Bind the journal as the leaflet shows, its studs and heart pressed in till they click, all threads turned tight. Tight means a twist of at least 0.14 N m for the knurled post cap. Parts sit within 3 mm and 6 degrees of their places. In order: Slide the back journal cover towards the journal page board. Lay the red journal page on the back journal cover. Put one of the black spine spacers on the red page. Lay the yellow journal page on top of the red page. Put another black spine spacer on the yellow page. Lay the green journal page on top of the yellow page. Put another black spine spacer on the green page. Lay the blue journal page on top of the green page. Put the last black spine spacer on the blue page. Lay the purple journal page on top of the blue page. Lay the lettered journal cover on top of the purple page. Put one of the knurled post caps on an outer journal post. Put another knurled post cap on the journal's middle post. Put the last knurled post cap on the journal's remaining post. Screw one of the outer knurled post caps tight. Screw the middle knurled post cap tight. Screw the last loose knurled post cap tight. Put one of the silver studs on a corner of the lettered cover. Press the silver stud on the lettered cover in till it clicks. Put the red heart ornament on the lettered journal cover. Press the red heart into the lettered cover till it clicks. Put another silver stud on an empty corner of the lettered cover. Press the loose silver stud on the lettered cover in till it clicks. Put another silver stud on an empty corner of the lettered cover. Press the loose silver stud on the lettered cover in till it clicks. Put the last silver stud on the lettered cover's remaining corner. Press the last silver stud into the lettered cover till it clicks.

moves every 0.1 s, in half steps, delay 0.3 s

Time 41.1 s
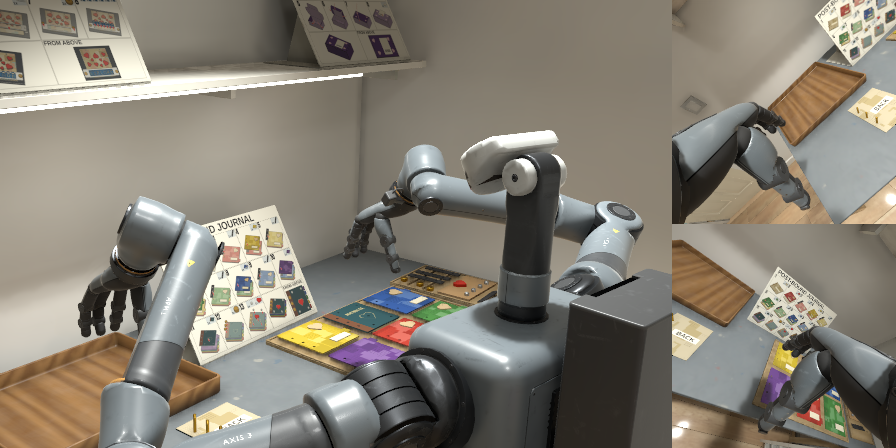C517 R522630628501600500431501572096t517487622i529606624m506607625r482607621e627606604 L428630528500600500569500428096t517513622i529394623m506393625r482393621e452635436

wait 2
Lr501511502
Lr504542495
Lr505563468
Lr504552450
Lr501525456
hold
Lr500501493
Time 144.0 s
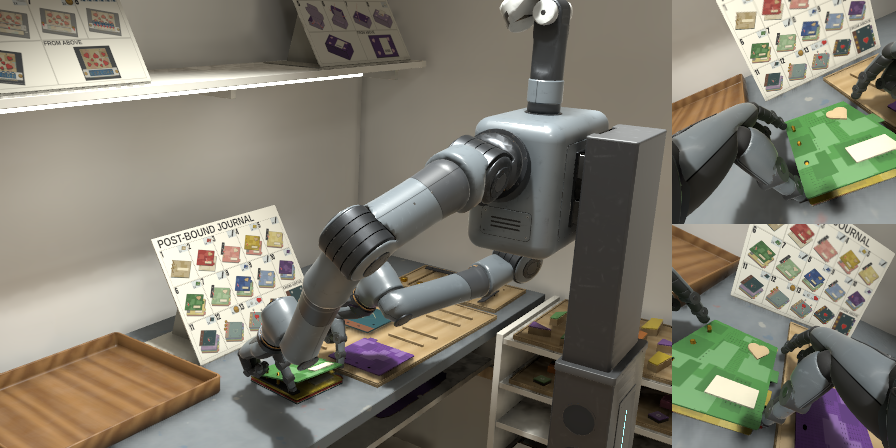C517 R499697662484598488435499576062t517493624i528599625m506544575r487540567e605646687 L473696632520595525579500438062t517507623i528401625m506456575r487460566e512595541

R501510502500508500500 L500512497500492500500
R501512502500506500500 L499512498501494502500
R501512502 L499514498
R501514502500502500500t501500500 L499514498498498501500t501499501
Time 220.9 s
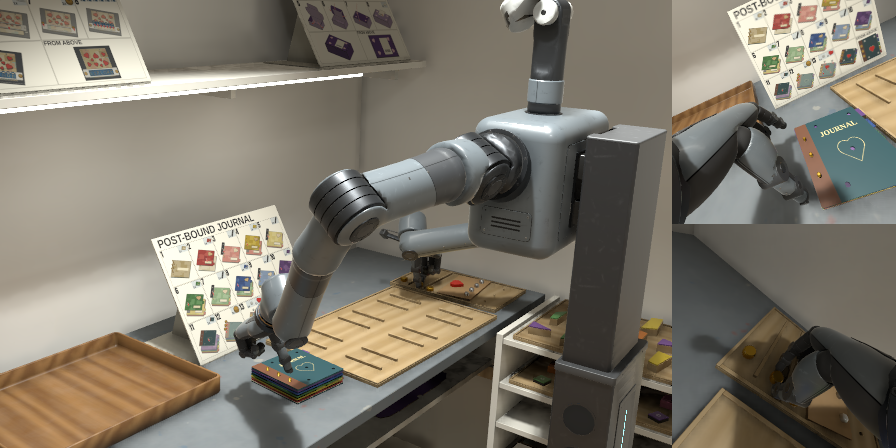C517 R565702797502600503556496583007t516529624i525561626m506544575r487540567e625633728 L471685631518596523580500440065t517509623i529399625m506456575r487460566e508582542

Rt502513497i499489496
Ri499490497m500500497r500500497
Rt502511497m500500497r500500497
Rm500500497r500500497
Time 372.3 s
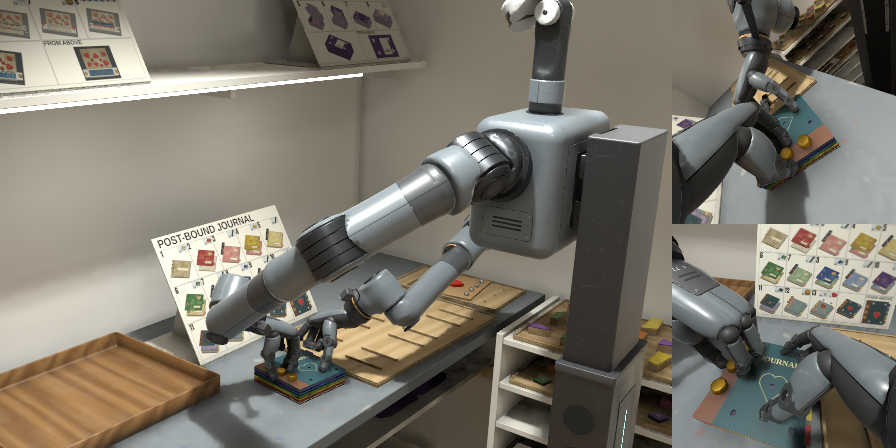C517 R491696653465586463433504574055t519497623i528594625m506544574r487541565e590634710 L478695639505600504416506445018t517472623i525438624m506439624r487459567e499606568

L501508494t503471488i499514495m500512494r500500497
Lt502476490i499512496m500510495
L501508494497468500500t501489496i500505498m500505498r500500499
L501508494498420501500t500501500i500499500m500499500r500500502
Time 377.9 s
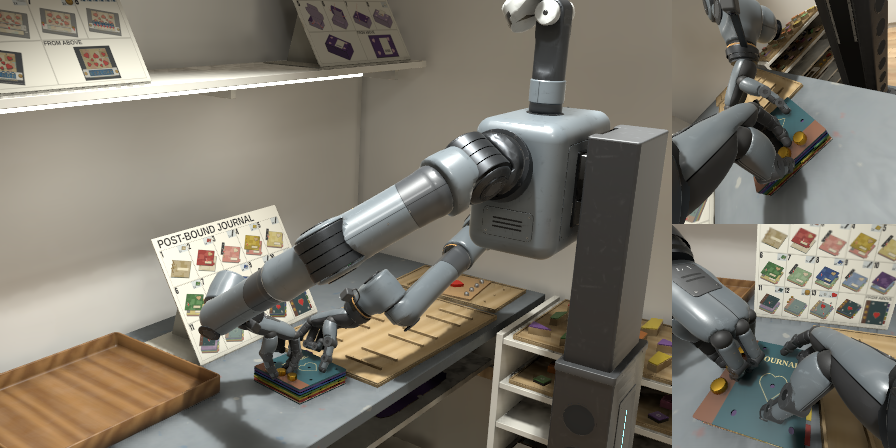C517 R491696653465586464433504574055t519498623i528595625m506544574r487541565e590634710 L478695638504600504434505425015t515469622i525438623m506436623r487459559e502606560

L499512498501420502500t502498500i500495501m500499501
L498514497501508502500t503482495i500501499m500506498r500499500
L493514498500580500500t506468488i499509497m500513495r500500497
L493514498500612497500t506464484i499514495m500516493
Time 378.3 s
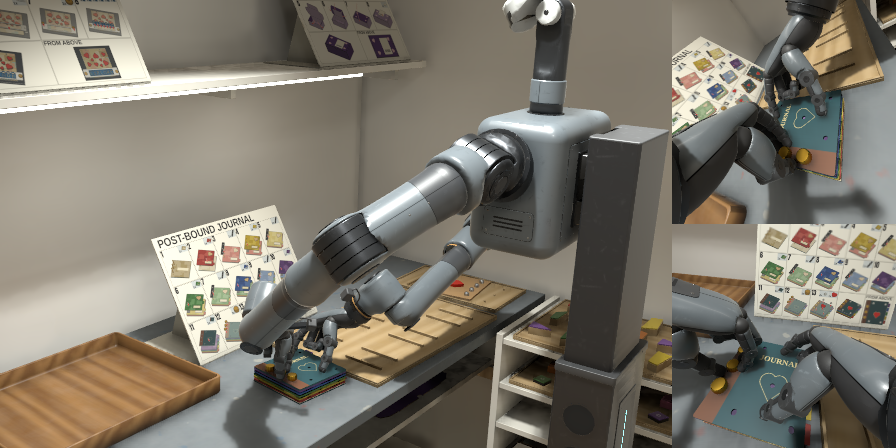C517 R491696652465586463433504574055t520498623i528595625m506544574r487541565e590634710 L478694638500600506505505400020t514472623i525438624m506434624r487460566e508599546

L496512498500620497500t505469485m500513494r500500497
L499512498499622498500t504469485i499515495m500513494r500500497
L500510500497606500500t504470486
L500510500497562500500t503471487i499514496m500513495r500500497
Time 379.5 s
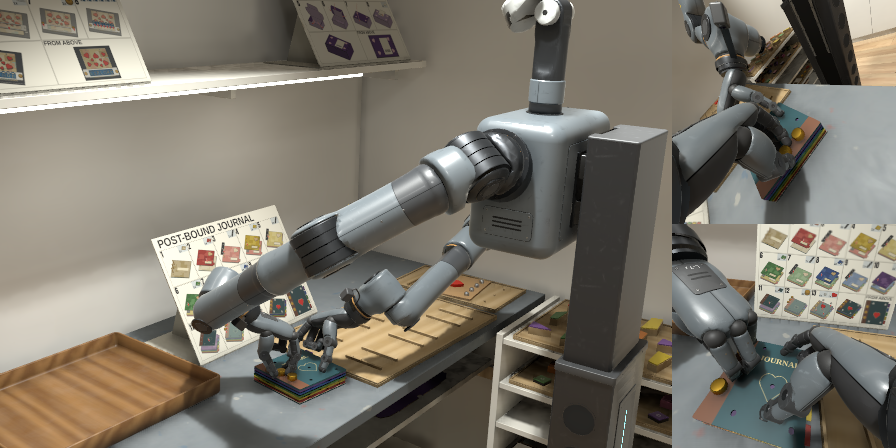C517 R491696653465586464433504574055t519497623i528594625m506544574r487541565e590635710 L477695638505600502409506458011t517465622i525438623m506438623r487459557e498607572

L503510500498384501500t501495499i500498501m500500501r500501508
L500512500500386503500t501483495i500503500m500507499r500501506
L500512500501404502500t504470488i499510497m500513495r500500502
L499514498502480499500t507464483i499513495m500515493r500500497
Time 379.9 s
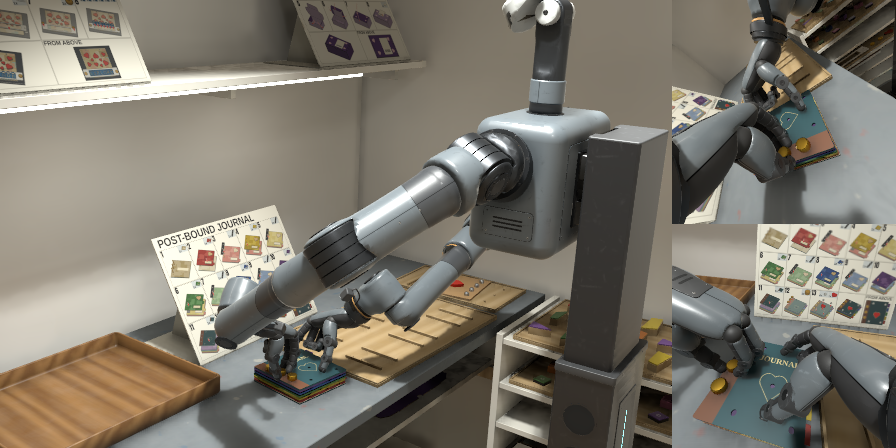C517 R491696652465586463433504574055t519498623i528595625m506544574r487541565e590635710 L478695638502600504468504405014t517468623i525439623m506437623r487459560e506603552

L493514498502560499500t509469487i499510497m500513495r500500497
L493514498500604497500t509473490i499508498m500511496r500500497
L496514498500618497500t505478492i499507498m500508497r500500497
L497514500499620498500t503480493i499507498m500507497
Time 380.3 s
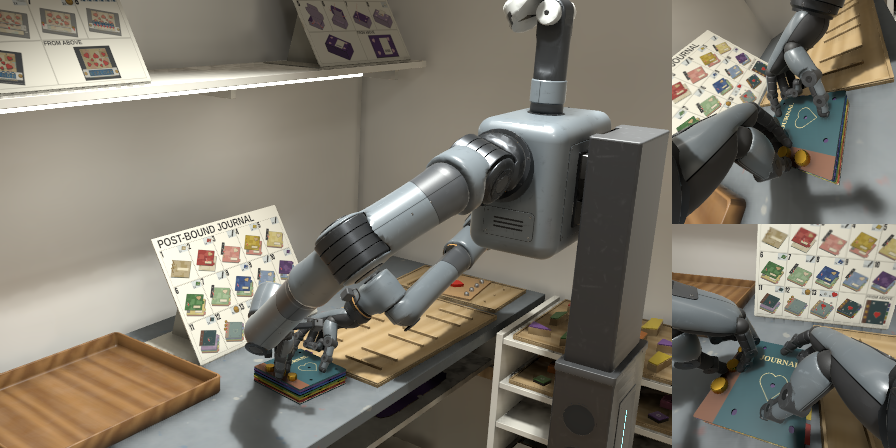C517 R491696652465586463433504574055t519498623i528595625m506544574r487541565e590635710 L478695638500600505486505401010t513465622i525440623m506438623r487460561e508602548

L500514500499622498500t501484494i500506498m500505498r500499498
L500512500499622498500t500486495i500504499m500504498
L500512500497616500500t500488496i500503499m500503499r500499499
L500510500498542501500t499494499i500501500m500501500
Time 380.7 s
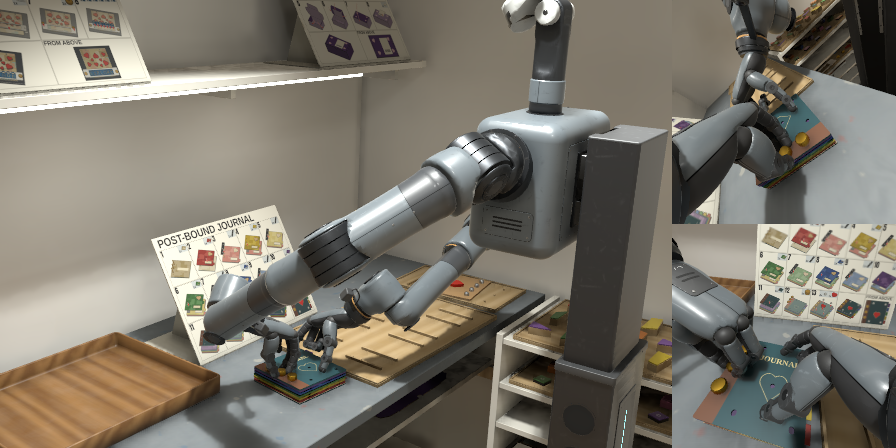C517 R491696652465586463433504574055t519497623i528595625m506544574r487541565e590635710 L477695638505600504415506447011t515466623i525439623m506439623r487460558e500608568

L503508498497450500500t496499500i500499500m500501500r500501501
L504508495500398500500t495500499m500499500
L502510496500384500500t498500499i500497500m500498500
L502510499500382500500t500501499i500496500m500497500
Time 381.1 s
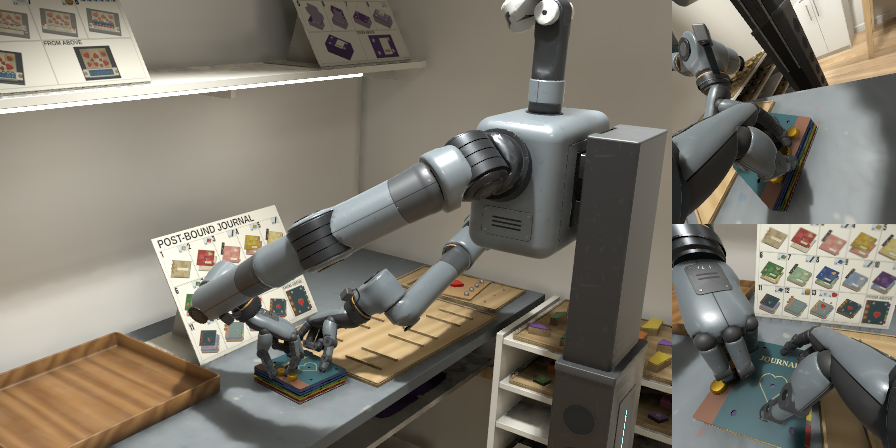C517 R491696653465586463433504574055t519497623i528594625m506544574r487541565e590635710 L477695638505600501404505472013t517469624i525439623m506438623r487459558e497607575

L500512500498380501500t502500501i500496502m500497502r500500507
L500514500498384501500t502500501i500498502m500497502r500500508
L499514498498390501500t502500500m500497502
L498516497500446500500i500500502
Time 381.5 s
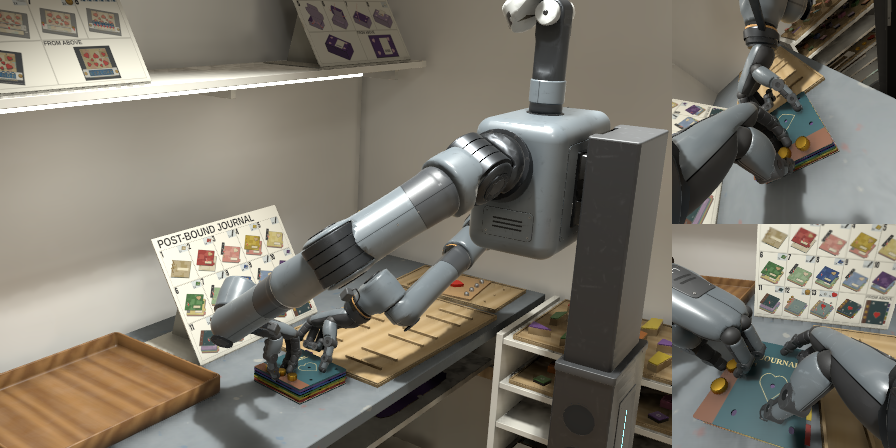C517 R491696652465586463433504574055t519498623i528595625m506544574r487541565e590635710 L478695638503600504450505413016t514470623i525438622m506436623r487460559e504606558

L498516497502534499500t504486497i500501500m500505499r500500499
L495516496500592497500t506473491i499507497m500511496r500500497
L496518495500614497500t506465485i499513494m500514493
L496516498500620500500t504471487i499512495m500510495r500500497
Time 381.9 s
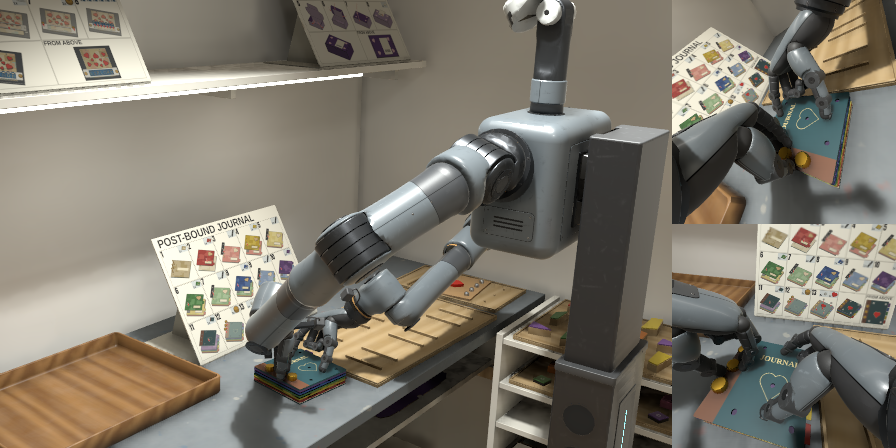C517 R491696652465586463433504574055t519498623i528595625m506544574r487541565e590634710 L478694638500600505501505400018t514472623i525439624m506434624r487460566e509600546

L497514500500622500500t502474489i499512496m500510496r500500497
L498514501499622498500t501475490
L500512500497620500500t501476490i499510497m500509497r500500497
L500510500497576500500t500486495i500505499m500505498r500500499
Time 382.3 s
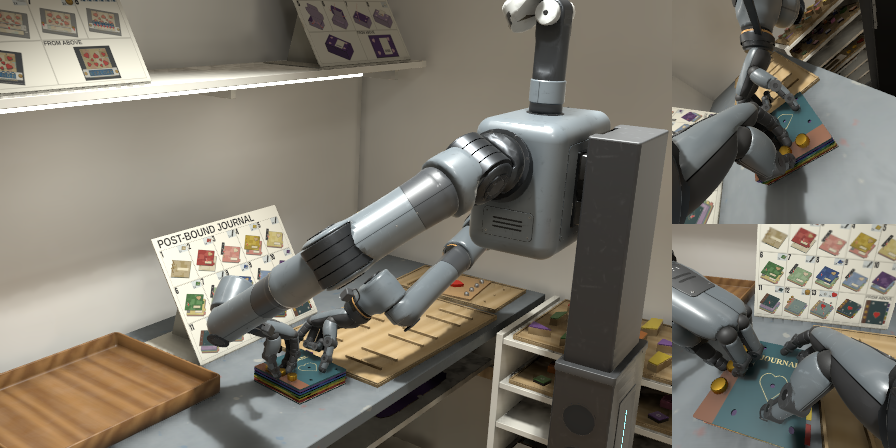C517 R491696652465586464433504574055t519498623i528595625m506544574r487541565e590635710 L477695638504600505420506440010t518465623i525439623m506439622r487460562e501608565

L502510499497486500500t498498499i500499500m500501499r500500501
L503510498500414500500t496500500i500498500m500499500
L503508498500388500500t498501500i500496501m500498500
L502510499500382500500t500500499i500495501m500498500
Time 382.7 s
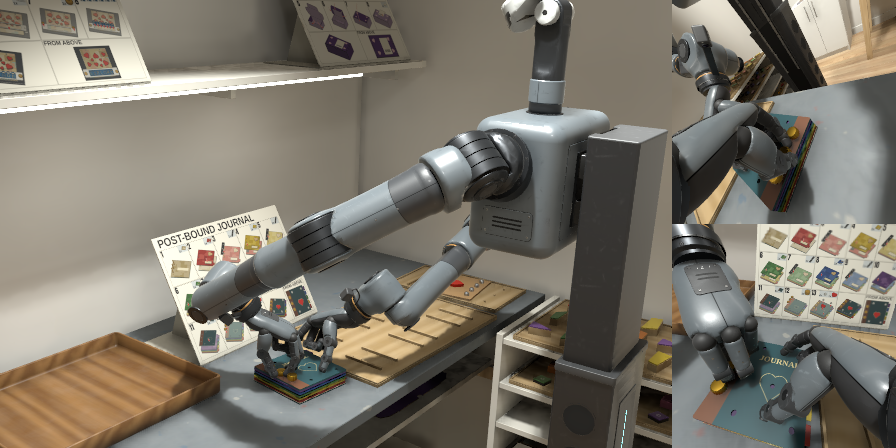C517 R491696653465586463433504574055t519497623i528594625m506544574r487541565e590635710 L477695638505600501402505479010t520466623i525441623m506438623r487460560e497608577

L500512500498380501500t501501499i500495501m500498500
L500514500498382501500t500495499i500495502m500499501r500500505
L500514500500388500500t501481495i500502500m500506499r500500503
L499514498501414502500t504469488i499509498m500512496r500499499
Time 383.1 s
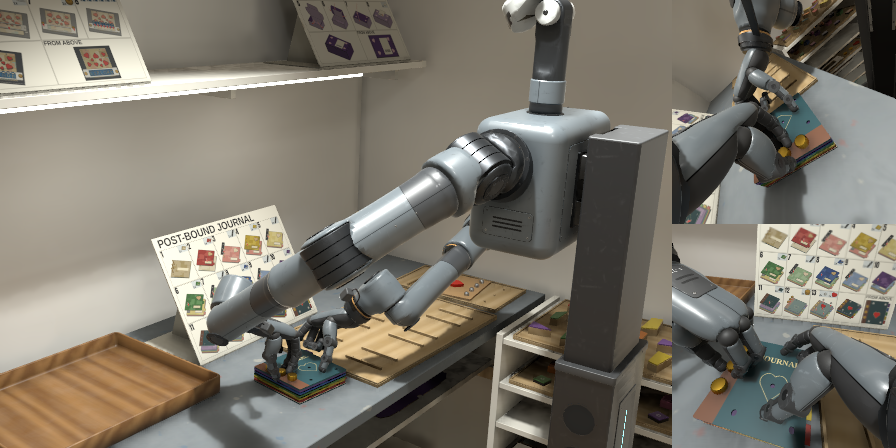C517 R491696652465586463433504574055t519498623i528595625m506544574r487541565e590635710 L478695638503600504452505412015t517469623i525440622m506436622r487460562e505606555

L499516498500492500500t507464483i499513496m500515494r500500497
L494516499502568499500t510465484m500514494r500500497
L494516499500606497500t509469486m500513495r500500497
L496514498500616497500t506472488i499510497m500510496
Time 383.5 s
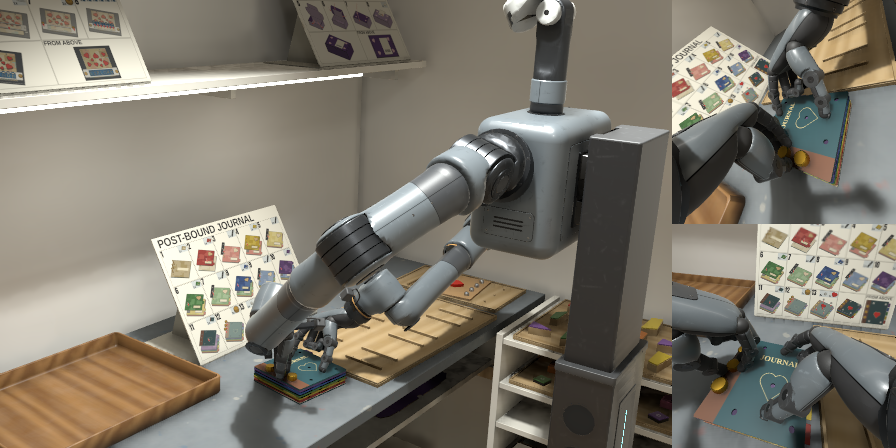C517 R491696652465586463433504574055t519498623i528595625m506544574r487541565e590634710 L478695638500600505500505400011t511466622i525440623m506437623r487459562e509601546

L497514500499620498500t505474489i499509497m500509496r500500497
L497514500499622498500t505476491i499508498m500508497r500499497
L500514500499622498500t505479492i499507498m500507497
L500512500500612500500t503483495i500505499m500505498
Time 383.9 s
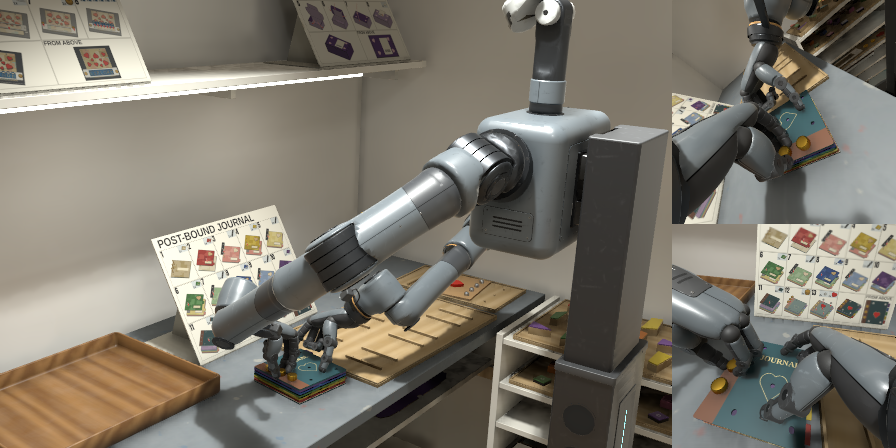C517 R491696652465586463433504574055t519498623i528595625m506544574r487541565e590635710 L477695638504600504427506431010t514465622i525439623m506438623r487459559e502608562

L502510499497534500500t498493498i500502499m500502499r500500501
L503510498497444500500t495500500i500500499m500499500r500501501
L504510495500396500500t494501499i500498500
L502510496500382500500t497501499m500498500
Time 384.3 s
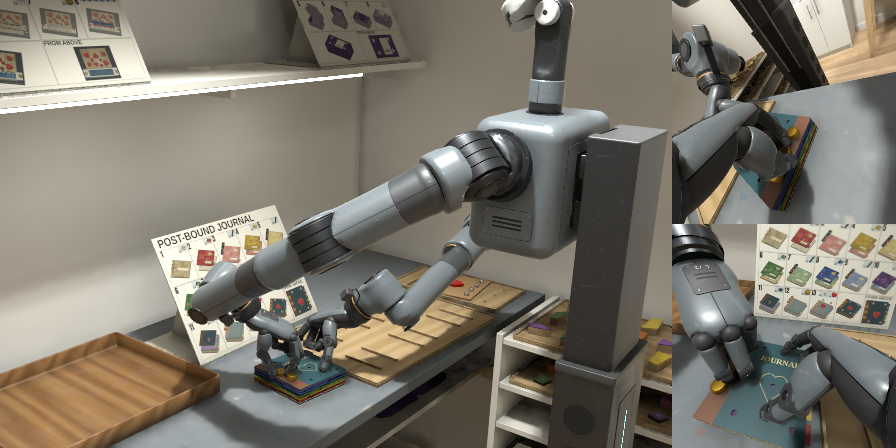C517 R491696653465586463433504574055t519497623i528594625m506544574r487541565e590635710 L477695638505600501401505486012t520467623i525439623m506438623r487458557e496608579

L502512499500380500500t499501499i500496501m500498500
L500514500498380501500t503501501i500495503m500497502r500501509
L500514500498386501500t504489498i500498502m500502501r500500507
L499516498498392501500t505475491i500505499m500509497r500500503
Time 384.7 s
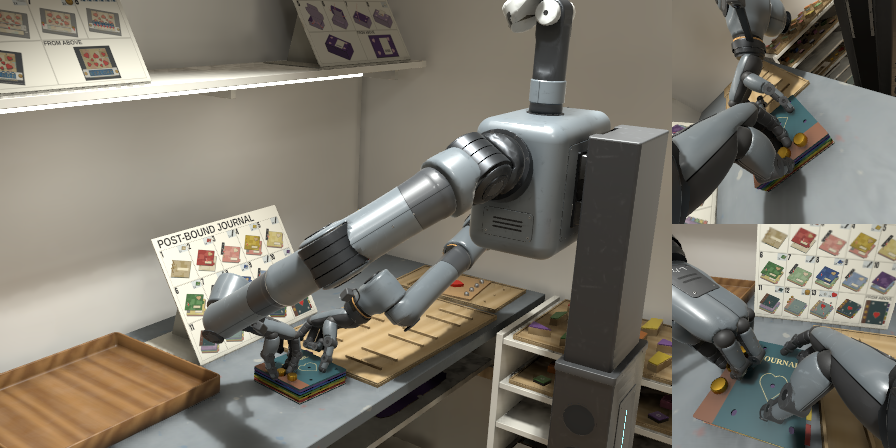C517 R491696652465586463433504574055t519498623i528595625m506544574r487541565e590635710 L478695638503600504443505418015t514469623i525440622m506436622r487459558e505607557

L496518498500450500500t506464483i499511495m500516493r500500497
L496516498502532499500t508466484i499510496m500514494r500500497
L493516498502588499500t510469486i499508497m500513495r500500497
L496516498500610497500t508473488m500511496r500500497
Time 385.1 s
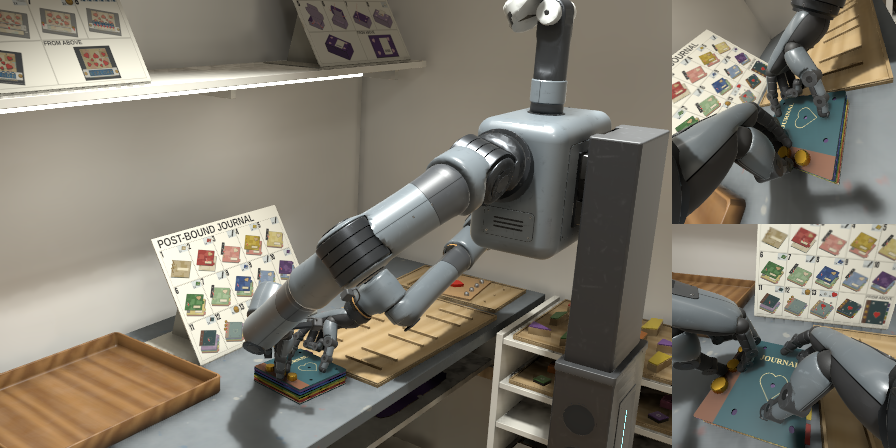C517 R491696652465586463433505574055t519498623i528595625m506544574r487541565e590634710 L478695638500600505505505400012t511467622i525441622m506436623r487460563e510601546

L497514500499618498500t505475490i499508498m500509497
L498514501499622498500t503477491r500499497
L500514500499604498500t502477491i499508498m500508497
L502514499499558498500t502478491m500507497
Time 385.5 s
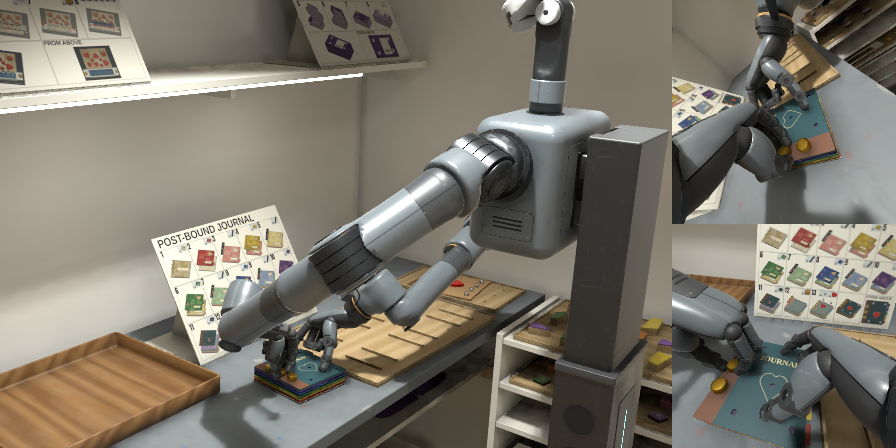C517 R491696652465586464433504574055t519498623i528595625m506544574r487541565e590635710 L477695638503600505437506422010t515465622i525438623m506438623r487460560e504608559

Lt501479492m500506497r500499499
L502514496t499480492m500505497
L502514499i500507498r500499499
Lt499481493r500499499
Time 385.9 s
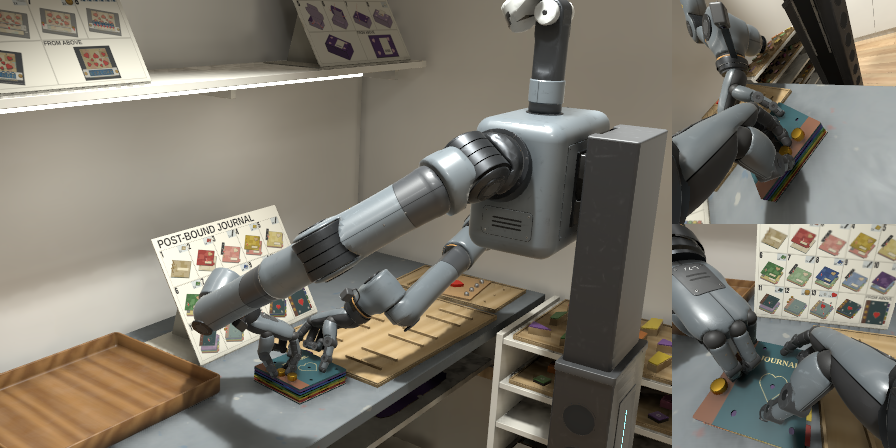C517 R491696653464586464433504574055t519497623i528594625m506544574r487541565e590635710 L477695638506600503409506459011t516466622i525439623m506438623r487459557e499609572

Lt499480493
L503514498498486501500t499488496i500504499m500504499
L503512498498440501500t500498499i500501500m500501500
L504512499498400501500t501501500i500499500m500499500r500501501
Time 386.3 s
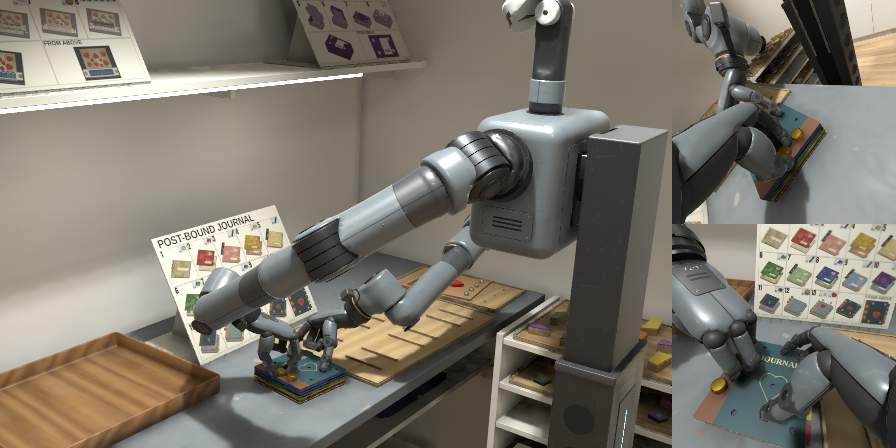C517 R491696653465586464433504574055t519497623i528594625m506544574r487541565e590635710 L477695638506600502409506459011t515466622i525439623m506438623r486457556e499609572

L504512499500384500500t503501500i500497501m500498500
L502512499501384502500t504491499m500500501r500502510
L499512498498388501500t505477492i500503500m500507498r500501507
L497514500498408501500t506466485i499509497m500515495r500500502
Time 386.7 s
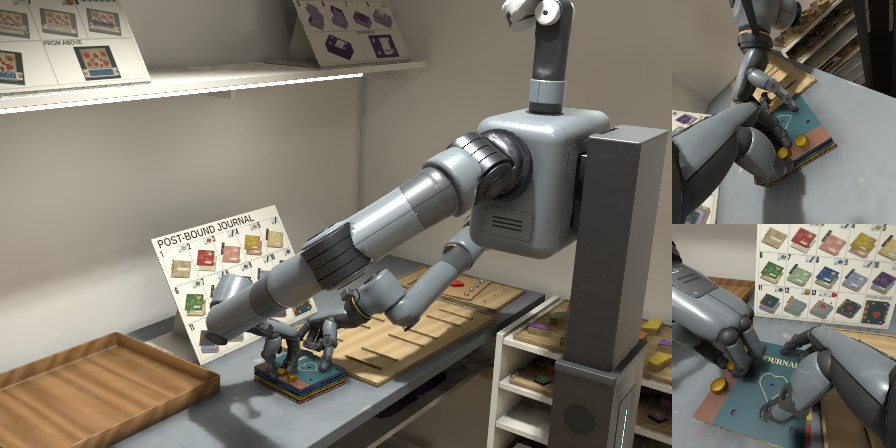C517 R491696652465586464433504574055t519498623i528595625m506544574r487541565e590635710 L478695638503600504450505413014t514469623i525441622m506437622r487458557e506607555

L497516500500482500500t508466484i499512496m500516494
L494516499502558499500t510468486i499510497m500514495
L493516498500600497500t510470487i499509497m500512495r500500497
L496516498500616497500t507474489i499507498m500510496
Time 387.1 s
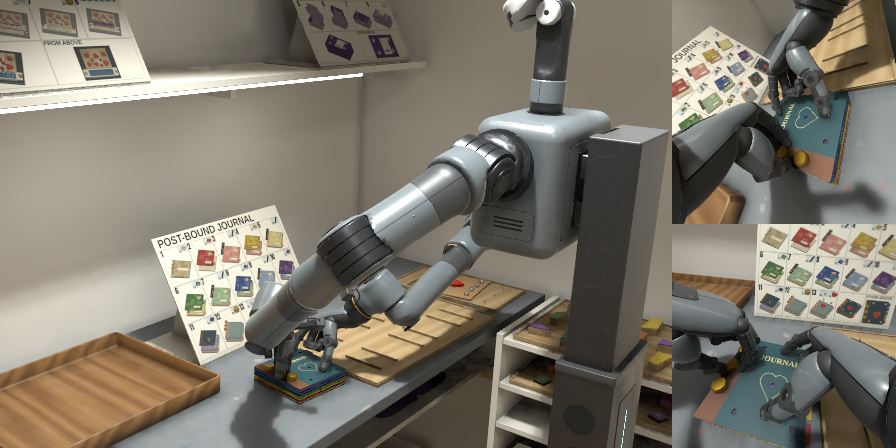C517 R491696652465586463433504574055t519498623i528595625m506544574r487541565e590634710 L479695638499600505506505400011t509466622i525441622m506437623r487459562e510601546

L497516500500620497500t505478491i499506498m500509496r500499497
L497516500499622498500t504479492m500508497r500499498
L500514500499622498500t504480493i500505499m500507498r500499498
L500514500499620498500t503482494m500506498
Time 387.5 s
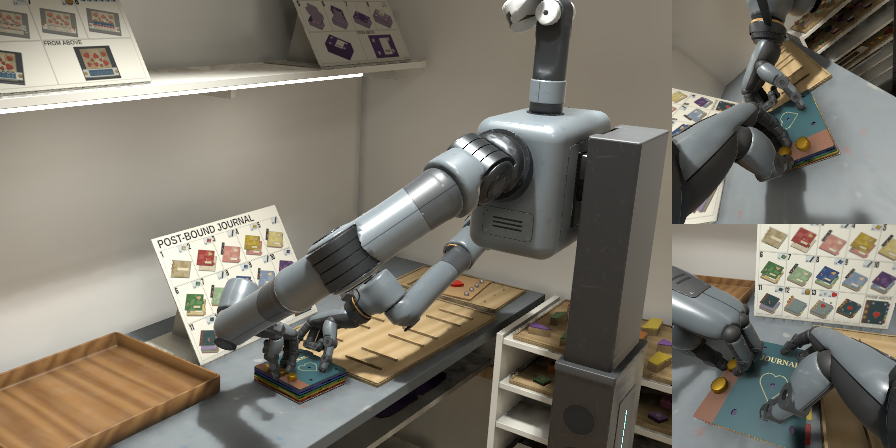C517 R491696652465586464433504574055t519498623i528595625m506544574r487541565e590635710 L477695638504600505430506428010t515466622i525440623m506438623r487459559e503608561

L502512499497552500500t500491498i500502500m500503499
L503512498497458500500t496500500i500499500m500500499r500500501
L504512495498400501500m500499500
R499516498 L504512495500384500500t497501499i500497500m500498500
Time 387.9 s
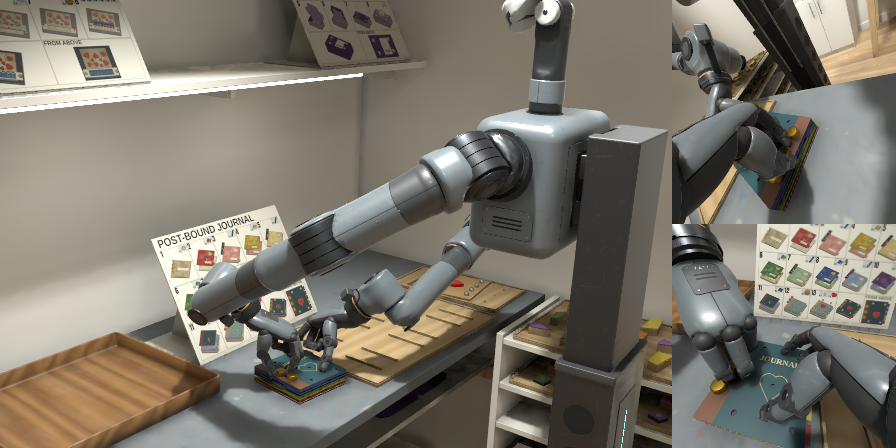C517 R491696653465586463433504574055t519497623i528594625m506544574r487541565e590635710 L477695638505600501401506489011t521466623i525440623m506438623r486458557e497608580

R498516501 L503512500500382500500t499501499i500495500m500498500
L500514503498380501500t501500500i501494503m500496502r500502505
L500514500498384501500t502500501i500496503r500502509
L500516497498392501500t502501501m500496503
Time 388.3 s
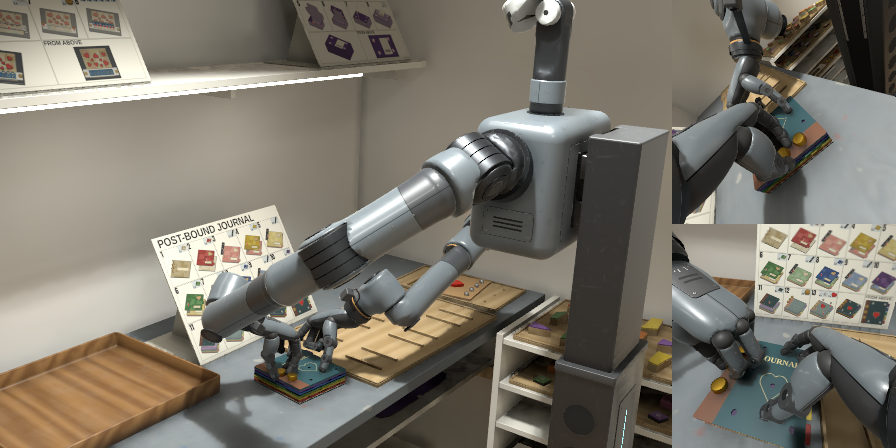C517 R491696652465586463433504574055t519498623i528595625m506544574r487541565e590635710 L478695638503600504439505421015t515470623i525440622m506436622r487458558e504608558

L498518497500434500500t503489497i500497501m500502500r500500503
L498520497502516499500t505476491i500504498m500509496r500500498
L495520496499578498500t508465485i499510496m500515494
L498518497500608497500r500500497
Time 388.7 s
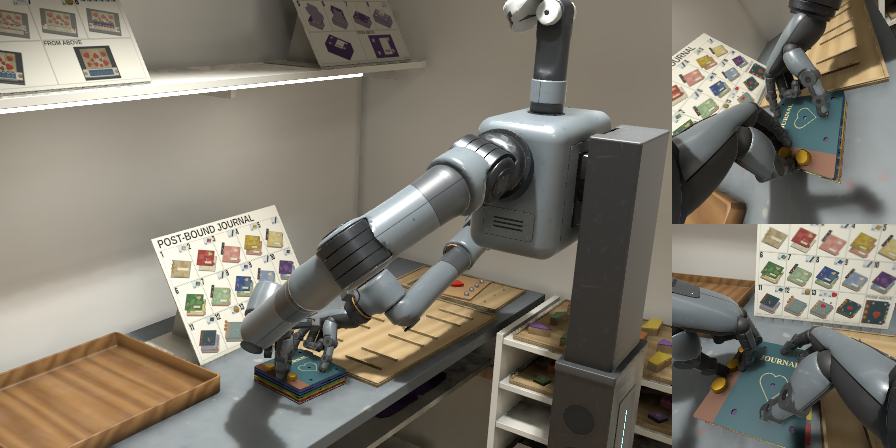C517 R491696652465586463433504574055t519498623i528595625m506544574r487541565e590634710 L478694638500600505506505400018t513470623i525439623m506433624r487460566e510601546

L499518498500618497500t506468485i499513496m500512495r500500497
L500516500499622498500
L500516500499622498500t505470486i499512496r500500497
L500514500499622498500t505471487i499511497m500510496
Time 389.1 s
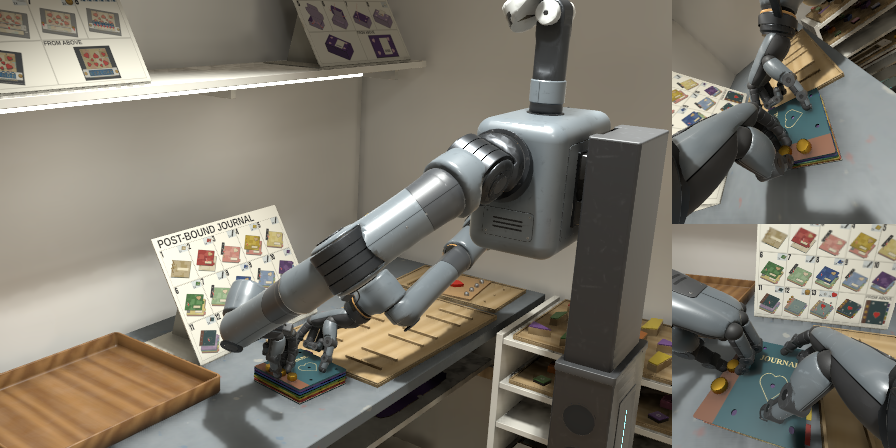C517 R491696652465586464433504574055t519497623i528595625m506544574r487541565e590635710 L477695638503600505441506420010t516465622i525438623m506438622r487460562e505608558

L502514499498600501500t503480492i499507498m500507497
L504512499497514500500t498494498i500502500m500502499r500500501
L505512496497430500500t495500500i500499500m500499500
R499516498 L504512495500392500500t495501499i500497500m500498500
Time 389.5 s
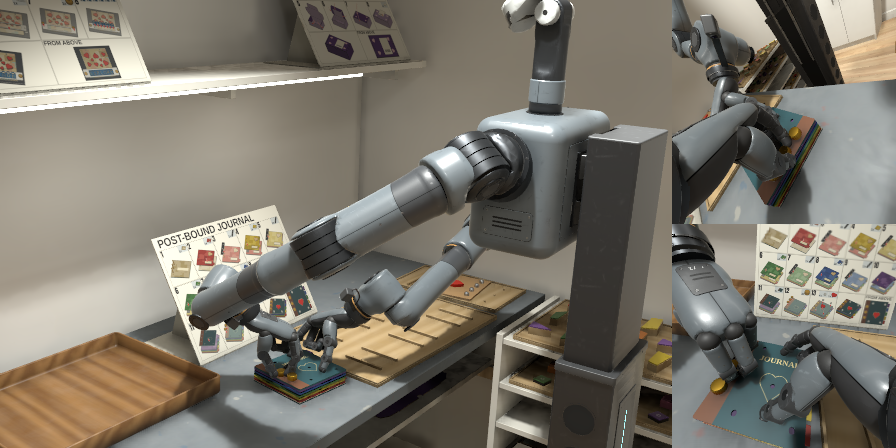C517 R491696653465586464433504574055t519497623i528594625m506544574r487541565e590635710 L477695638505600502402506483010t520465623i525439623m506438623r487460560e498609576

L502512496500382500500t498500499i500495501m500498500r500500501
R500516503 L503514500500380500500t500501499i501494501m500498500
L501514502498382501500t503494499i500495502m500499501r500500505
L500516500498390501500t504479494i500502501m500505500r500500503
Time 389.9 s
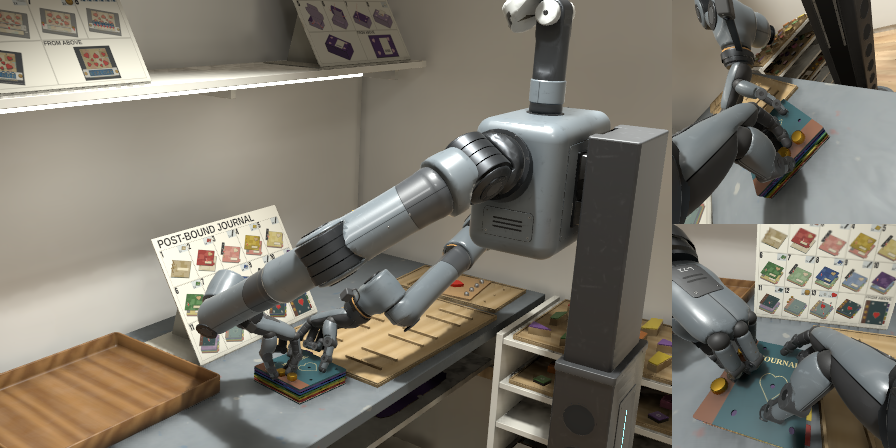C517 R491696652465586464433504575055t519498623i528595625m506544574r487541565e590635710 L478695637504600503429505429014t515469623i525440622m506436622r487460561e503608562

R498516501 L499516498500400503500t506467486i499509498m500512496r500499499
L499518498501458502500t507466484i499511497m500514495r500500497
L496518498502538499500t511465484i499510497m500514495r500500497
L493518498500588497500t512467485r500500497
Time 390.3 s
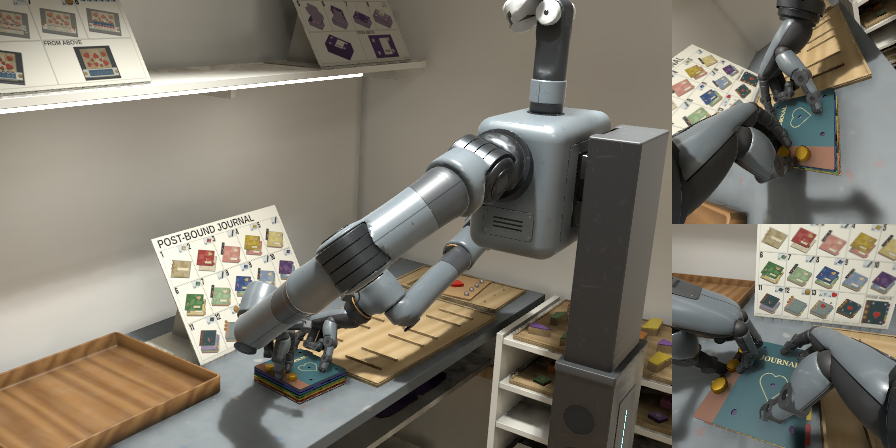C517 R491696652465586463433504574055t519498623i528595625m506544574r487541565e590635710 L478695638500600505503505400012t511467622i525441622m506436622r487459564e510601546

L495518496500610497500t509470487i499509497m500511496
L497518500499618498500t506474489i499508498m500510496r500499497
L498518501499622498500t504477491i499508498m500508497
L500516500499622498500t504478491i499507498m500507497r500499498
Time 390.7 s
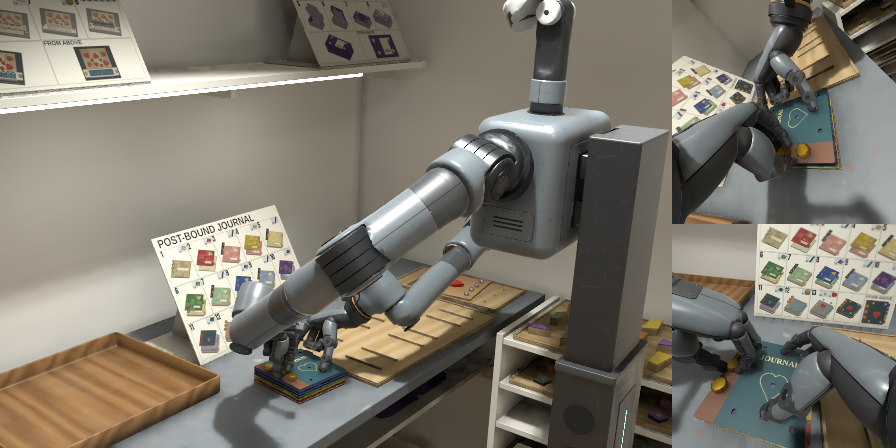C517 R491696652465586464433504574055t519498623i528595625m506544574r487541565e590635710 L478695637502600506456506411009t516464622i525439623m506437623r487459560e507607554

L500516500499622498500t503479492i500506498m500506497
L502514499497584500500t501487496i500504499m500503499
L503512498498494501500t497497499i500501500m500501500r500500501
L505512494498420501500t495500500i500499500m500499500
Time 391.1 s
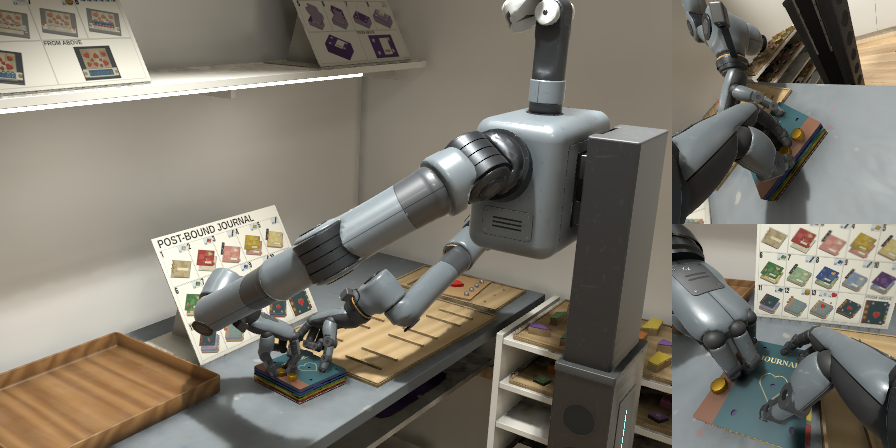C517 R491696653464586464433504575055t519497623i528594625m506544574r487541565e590635710 L477695638506600502403506478011t520466623i525439623m506438623r487458557e498609577

R499516498 L505512494500388500500t497501499i500497500m500498500
L502514496500382500500t500500499i500496501m500497500
L500514500498382501500t500501499i500495501
R500516503 L500516500498384501500t501502501i500496503m500496502r500502509
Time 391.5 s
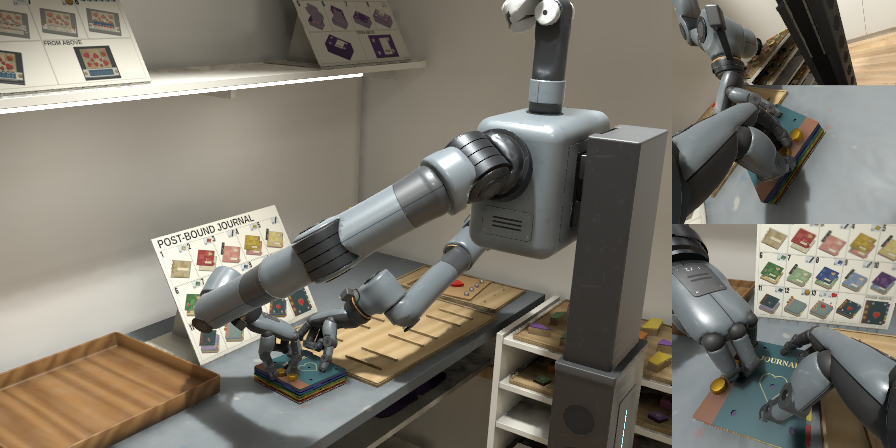C517 R491696653465586464433504575055t519497623i528595625m506544574r487541565e590635710 L478695637504600503418505443013t516468623i525440622m506437622r487458558e501609566

L500516500500390500500t501491498i500496502m500501501r500502508
L499518498500406500500t503477493i500503500m500507499r500501504
L497520500500474500500t506465484i499510496m500515494r500500497
L496518498500550500500t509465484r500500497
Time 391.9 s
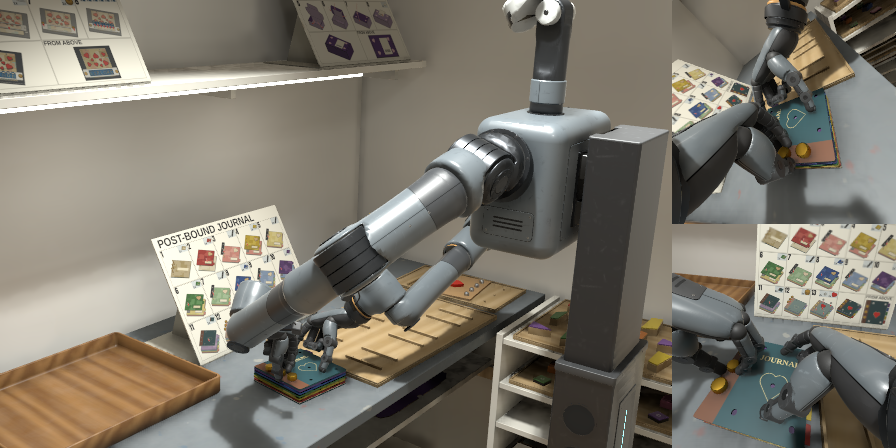C517 R491696652465586463433504574055t519498623i528595625m506544574r487541565e590635710 L478695638501600505480505402016t516470623i525441622m506435623r487460563e508606551

R497516502 L495518496500594497500r500500497
L496518498500612497500t508468485i499512496m500513494r500500497
L497518500499618498500t507470486i499511497m500513495
L498516501499622498500t506470487r500500497
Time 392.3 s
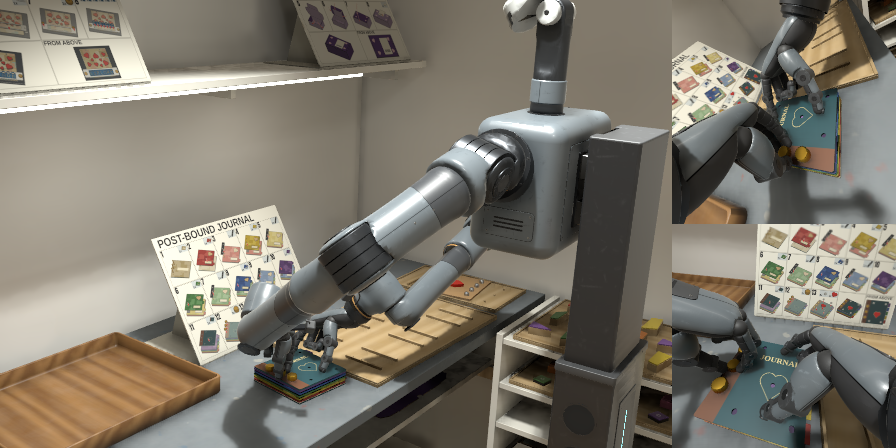C517 R491696652465586463433504574055t520498623i528595625m506544574r487541565e590635710 L478695637501600505471506404010t514464622i525440622m506437622r487460562e509606550

L500516500499596498500t506471488i499510498m500511496r500499498
L502516499497548500500t505473489i499509498m500510496r500499498
Lt504475490i499508498m500508497
Lt503478491i499507498m500507497r500499499
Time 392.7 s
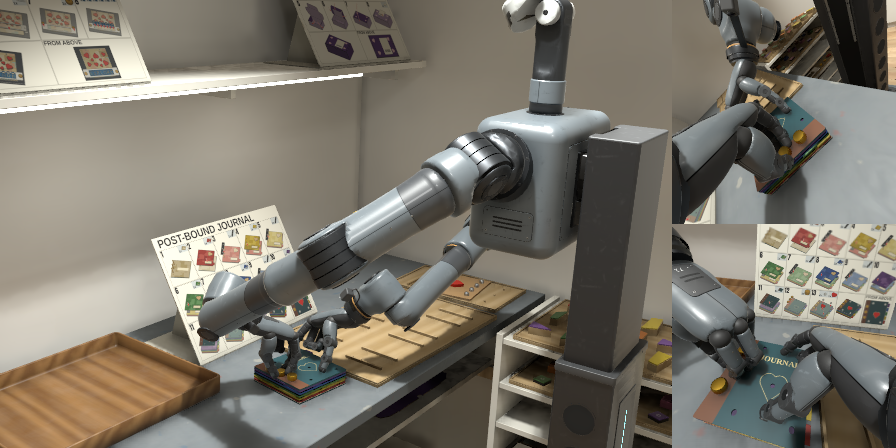C517 R491696653465586464433504574055t519497623i528595625m506544574r487541565e590635710 L477695638505600504414506449010t515465622i525440623m506438623r487460559e501609566

Lt502481493i500505499m500505498
R498516501 L504516495498476501500t501490497i500503499m500503499
L505516496498430501500t500499500i500500501m500501500r500501500
L506516498498396501500t501501500i500498500m500499500
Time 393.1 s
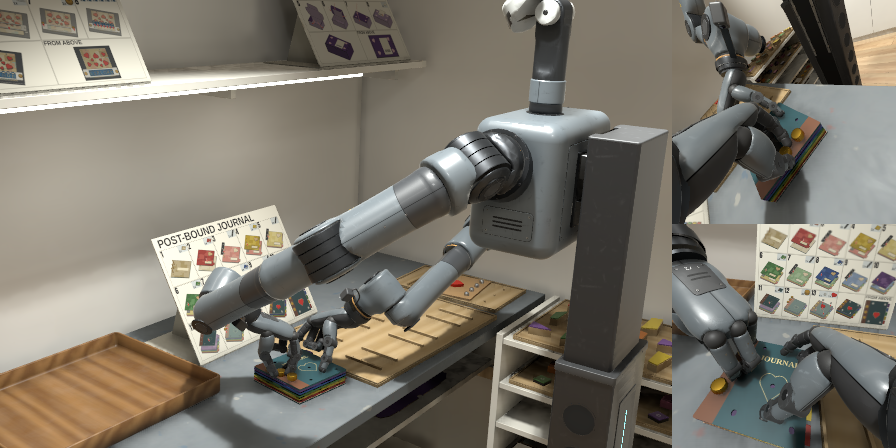C517 R491696653465586464433504574055t519497623i528594625m506544574r487541565e590635710 L477695638505600503409506459010t517466623i525440623m506438623r487459557e499609572

L503514500498384501500t501501500i500496501
L500516500498384501500t502491498i500496502m500500501r500501509
L499516498498392501500t503481495i500501501m500505500r500500506
L499518498500416500500t505470488i499507498m500511496r500499503
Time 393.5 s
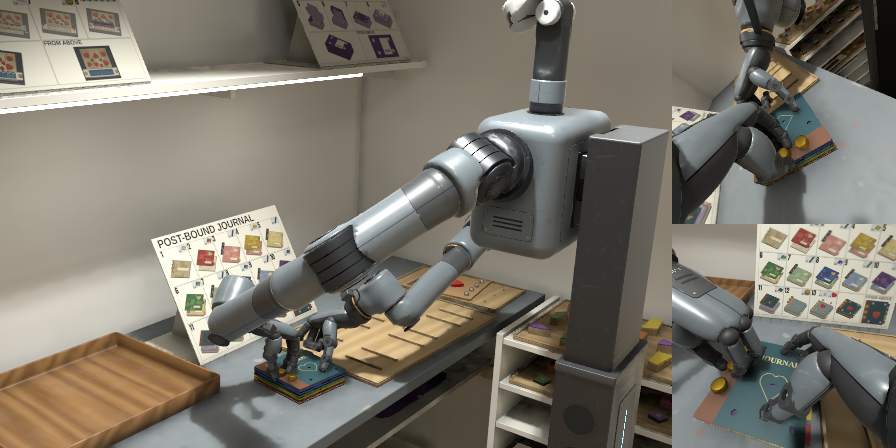C517 R491696652465586464433504574055t519498623i528595625m506544574r487541565e590635710 L478695638503600504454505411014t515469623i525441622m506437622r487459557e507607554

L499520498502490499500t509466485i499510496m500514494r500500497
L495520496502560499500t510471489i499507498m500511496r500500497
L495520496500598497500t509475491i500506498m500509497r500500497
L496520498500614497500t506479492i500505498m500508497r500499497
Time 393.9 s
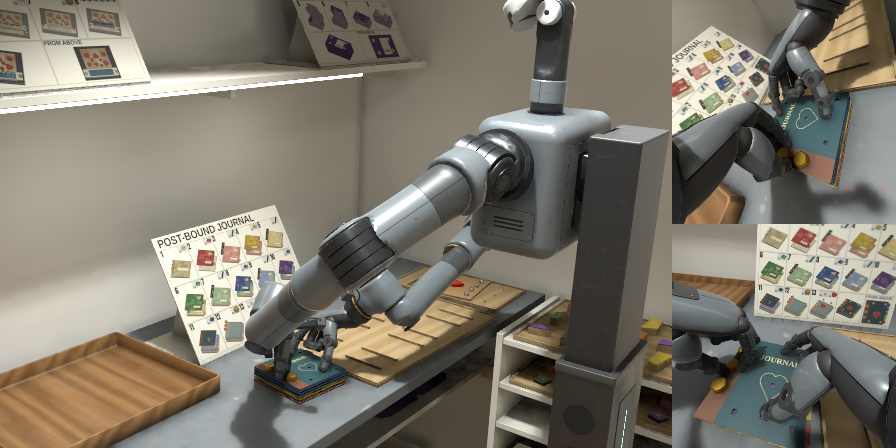C517 R491696652465586463433504574055t520498623i528595625m506544574r487541565e590635710 L478695638500600505502505400011t511467623i525442622m506437623r487459562e510602546

L497520500499620498500t503482494i500505499m500506498
L498518501499622498500t502484495i500504499r500499498
L500518500499622498500
L500516500499620498500t501484495m500504498r500499499
